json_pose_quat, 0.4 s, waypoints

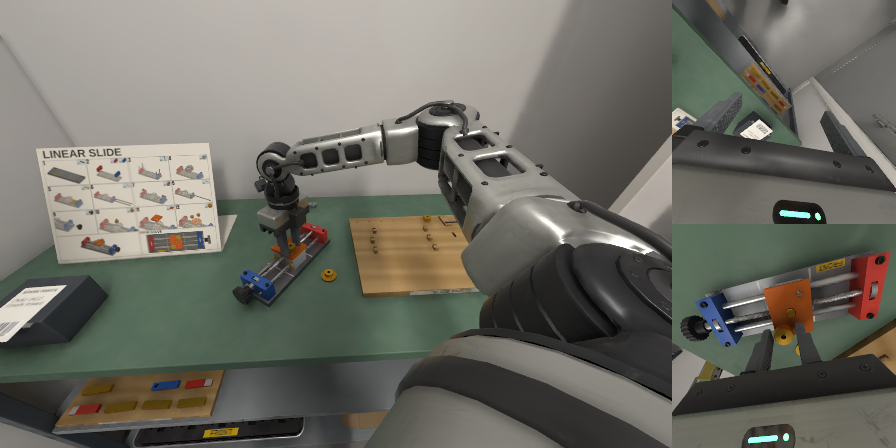R 477 -257 84, 0 0 -100, 29 -96 0, 32. L 420 262 301, 0 0 -100, 0 100 0, 110. Base. Head -43 36. Camera 104 -60 445, 59 -55 -59, -68 -73 0
{"right": {"position": [0.477, -0.257, 0.084], "rotation": [0.001, 0.989, 0.146, -0.001], "gripper": 0.032}, "left": {"position": [0.420, 0.262, 0.301], "rotation": [0.000, -0.001, 1.000, 0.000], "gripper": 0.110}, "base": [0.000, 0.000, 0.000], "head": [-0.749, 0.628]}

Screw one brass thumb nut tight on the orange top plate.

{"right": {"rotation": [-0.002, 0.823, 0.567, -0.002]}}
